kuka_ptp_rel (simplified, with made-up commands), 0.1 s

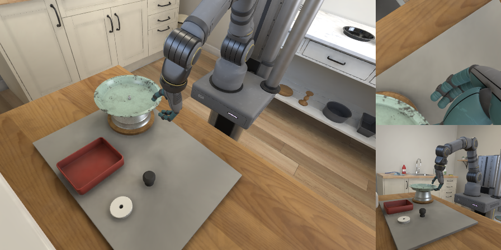R joints -3 17 4 97 -12 67 -84, 455 -24 147, 6 -73 -68, -6 68 -73, 34, tips 12 16 104, 18 62 105, 3 62 105. Torso joints 506. Base. Camera 786 279 555, -59 -35 -73, -61 78 12

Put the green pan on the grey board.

PTP_REL {A1 0.46, A2 0.24, A3 -0.21, A4 0.42, A5 -0.02, A6 -0.77, A7 -0.52}
GRIP(25.2)
SET_thumb({thumb_x 0.0, thumb_y 1.1, thumb_z 0.0})
SET_index({index_x 0.0, index_y -1.9, index_z 0.0})
SET_middle({middle_x 0.0, middle_y -2.1, middle_z 0.0})
